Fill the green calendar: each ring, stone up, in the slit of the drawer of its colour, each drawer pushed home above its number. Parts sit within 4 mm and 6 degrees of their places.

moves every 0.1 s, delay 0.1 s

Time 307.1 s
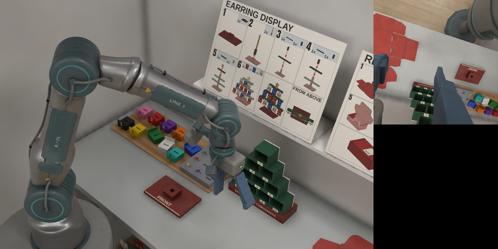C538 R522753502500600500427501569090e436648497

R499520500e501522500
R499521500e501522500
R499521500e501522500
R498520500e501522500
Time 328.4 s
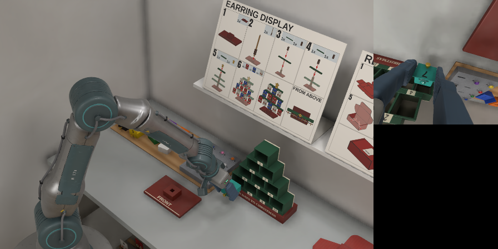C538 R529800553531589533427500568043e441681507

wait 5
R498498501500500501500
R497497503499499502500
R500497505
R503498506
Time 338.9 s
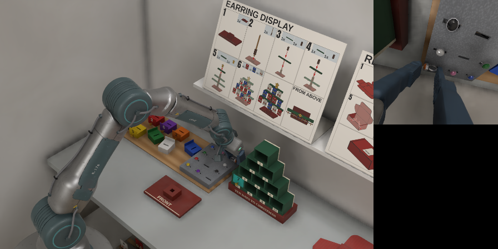C538 R540805599525588540424492565032e458695529

hold
hold
R499498500500500500495
R498495499
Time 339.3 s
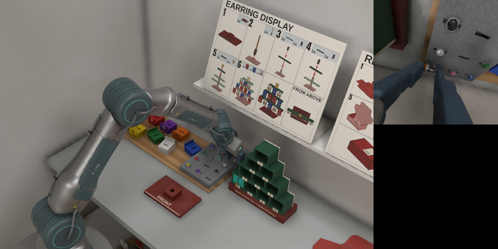C538 R540805599525588540424492565027e458695529

R496489497
R490480492
R483474489
R469474496498500501500
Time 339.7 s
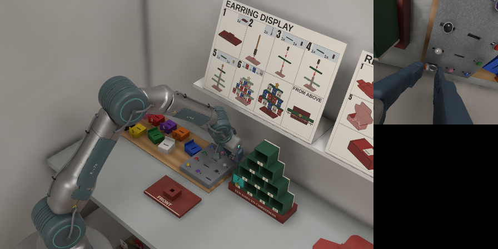C538 R538800597525588540424492565027e456693527

R457480506496500503500
R450488517495500503500
R449493521495500504500
R449496524494500504500
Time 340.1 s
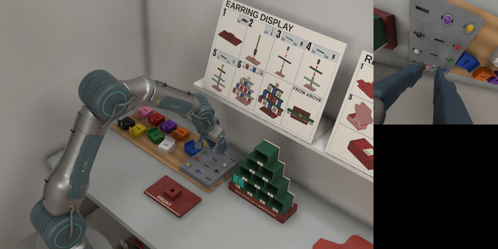C538 R521793601523591535425493565027e445686525

R449497525494499504500
R452497530494499504500
R458498535495500505500
R470502543494500505500
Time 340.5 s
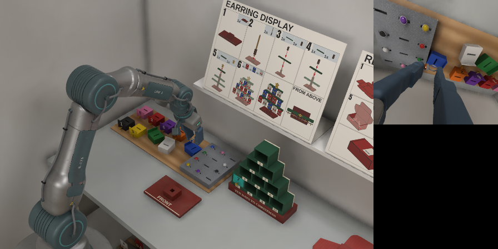C538 R501792612518595527425495566027e437685529

R481504548495500505500
R490506547495499504500
R496506543496499503500
R499509533498500502500
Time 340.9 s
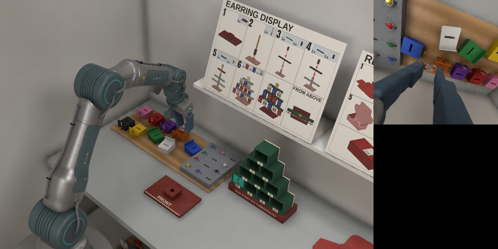C538 R494794631512597519425497566027e438692543

R500513523499500502500
R500513512500500501500
R500510505
R500505500
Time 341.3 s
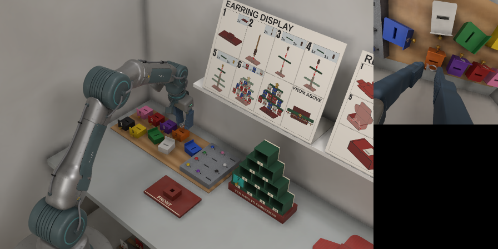C538 R494800640510598517425496566027e442700553

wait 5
R500498499
hold
hold
hold
